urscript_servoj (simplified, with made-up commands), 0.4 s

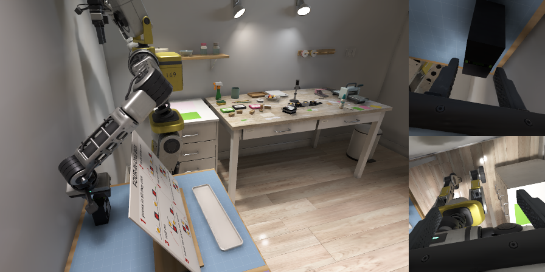R joints 156 47 -99 115 -31 106 -107, 228 -170 1310, 0 0 -100, 0 -100 0, 110. L joints 62 94 -101 85 131 -65 -122, 261 476 869, -2 -53 -85, 100 -3 0, 52. Torso joints 471. Base. Camera 80 1128 1372, -25 -86 -44, -96 28 -1
right: servoj([2.7307, 0.8261, -1.7306, 2.0127, -0.5489, 1.8525, -1.8625])
right: rq_move(0)
left: servoj([1.0908, 1.6454, -1.7683, 1.4837, 2.2895, -1.1284, -2.1335])
left: rq_move(135)
set_torso([0.471])
set_base([0.000, 0.000, 0.0000])

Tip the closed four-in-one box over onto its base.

left: servoj([1.0632, 1.5930, -1.7979, 1.3813, 2.3442, -1.1222, -2.2164])
set_base([0.000, 0.000, -0.0001])
